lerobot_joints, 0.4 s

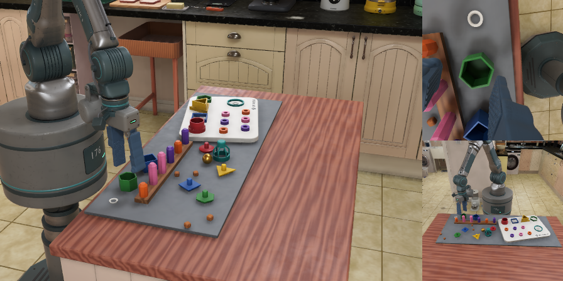R joints 40 22 119 0 39 -102, 382 -293 77, 0 0 -100, -89 46 0, 56. Torso joints 164. Base. Camera 858 -1307 669, -21 87 -44, 97 23 0
{"j1.pos": 39.9, "j2.pos": 21.9, "j3.pos": 119.0, "j4.pos": 0.1, "j5.pos": 39.1, "j6.pos": -102.4, "grip.pos": 62, "t1.pos": 163.9, "forward.pos": 0.0, "left.pos": 0.0, "turn_left.pos": 0.0}

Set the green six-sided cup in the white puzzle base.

{"j1.pos": 39.9, "j2.pos": 23.2, "j3.pos": 119.4, "j4.pos": -0.5, "j5.pos": 37.2, "j6.pos": -101.9, "grip.pos": 62, "t1.pos": 163.9, "forward.pos": 0.1, "left.pos": -0.1, "turn_left.pos": 0.0}
